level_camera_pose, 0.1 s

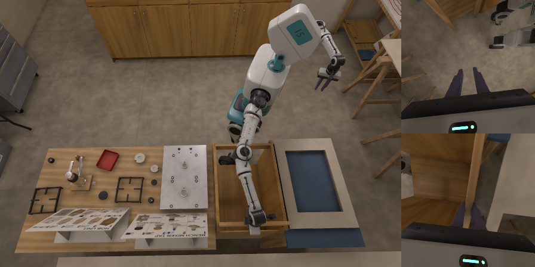R 242 1342 147, 1 100 0, 1 0 -100, 18. L 818 1281 1036, 0 100 0, -95 0 30, 31. Base. Camera 2258, -1 88 47, 100 2 0
R561835287501600500501500400018 L704820509500600500405500530031 B500500500

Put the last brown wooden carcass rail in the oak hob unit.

R561838287501600500501500400000
